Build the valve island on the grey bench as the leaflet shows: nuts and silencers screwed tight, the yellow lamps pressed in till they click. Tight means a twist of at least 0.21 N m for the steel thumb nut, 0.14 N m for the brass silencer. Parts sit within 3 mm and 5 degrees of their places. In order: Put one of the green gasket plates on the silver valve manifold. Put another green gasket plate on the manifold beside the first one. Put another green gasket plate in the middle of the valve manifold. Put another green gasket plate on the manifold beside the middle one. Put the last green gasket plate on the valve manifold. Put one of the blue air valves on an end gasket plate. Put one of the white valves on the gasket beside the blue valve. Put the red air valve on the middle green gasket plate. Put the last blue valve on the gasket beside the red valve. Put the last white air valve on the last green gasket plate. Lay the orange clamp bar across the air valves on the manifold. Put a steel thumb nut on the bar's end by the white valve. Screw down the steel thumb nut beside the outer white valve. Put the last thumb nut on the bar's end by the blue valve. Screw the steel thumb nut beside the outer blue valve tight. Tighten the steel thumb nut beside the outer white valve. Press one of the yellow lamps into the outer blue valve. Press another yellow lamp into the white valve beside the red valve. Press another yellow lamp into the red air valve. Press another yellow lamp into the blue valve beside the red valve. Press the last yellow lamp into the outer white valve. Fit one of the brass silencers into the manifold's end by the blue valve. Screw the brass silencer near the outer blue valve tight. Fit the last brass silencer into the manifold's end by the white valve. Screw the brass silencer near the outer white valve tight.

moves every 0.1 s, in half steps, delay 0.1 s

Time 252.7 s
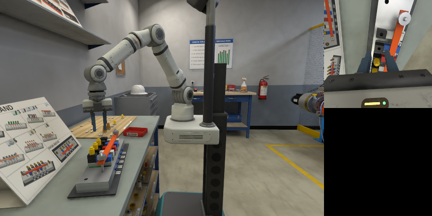C510 R438555426500600500594500533031e495448481

R481512612503504500500
R481512612
R483514611
R483514611500502500503
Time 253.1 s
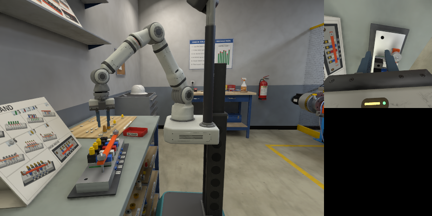C510 R434558450501600501595499532031e494443492

R481514609
R481512609501502502500
R481512609501504502494
R481512609
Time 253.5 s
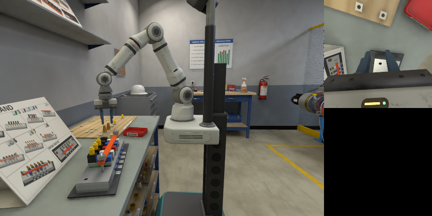C510 R430561474500600500595500530034e494440503

R480514611502502499500
R481514612502502499500
R480512611501502502500
R481512609501502502500
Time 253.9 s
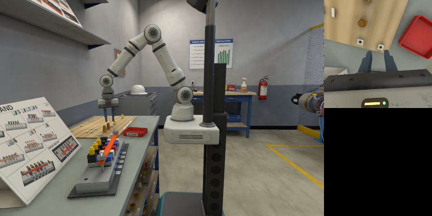C510 R425564498501600500596499528028e491440512

R481514609503502500500
R480514611503504500500
R480512611
R481512609500502500500
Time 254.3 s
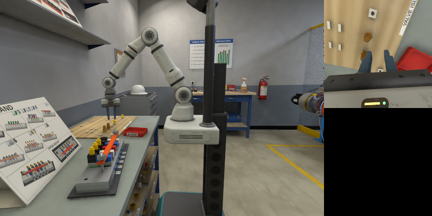C510 R421566522501600500597499526028e488441522

R480514608500502500500
R479514606
R482512598503502500500
R487508576
